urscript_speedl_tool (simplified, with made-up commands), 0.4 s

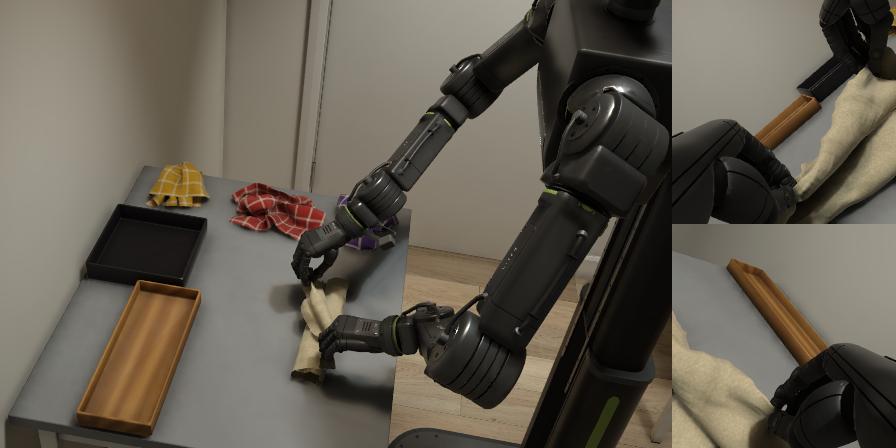R 65 1043 1119, -14 98 -10, -94 -17 -31, 0, tips 13 39 102, 19 49 105, 3 47 104, -11 44 102, -23 46 92. L 107 1059 966, -38 91 15, 89 41 -19, 0, tips 11 -42 100, 15 -49 106, 3 -46 104, -11 -41 102, -23 -43 92. Base. Camera 1111, 7 63 77, 99 -11 0

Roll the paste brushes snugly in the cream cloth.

right: speedl(in_tool([0.005, -0.048, -0.016, -0.15, -0.06, 0.30]), a=5)
right: rq_move(255)
right: set_thumb([0.000, 0.000, 0.000])
right: set_index([0.000, 0.000, 0.000])
right: set_middle([0.000, 0.000, 0.000])
right: set_ring([0.000, 0.000, 0.000])
right: set_little([0.000, 0.000, 0.000])
left: speedl(in_tool([0.000, 0.000, 0.000, 0.00, 0.00, 0.00]), a=5)
left: rq_move(255)
left: set_thumb([0.000, 0.000, 0.000])
left: set_index([0.000, 0.000, 0.000])
left: set_middle([0.000, 0.000, 0.000])
left: set_ring([0.000, 0.000, 0.000])
left: set_little([0.000, 0.000, 0.000])
set_base([0.000, 0.000, 0.000])
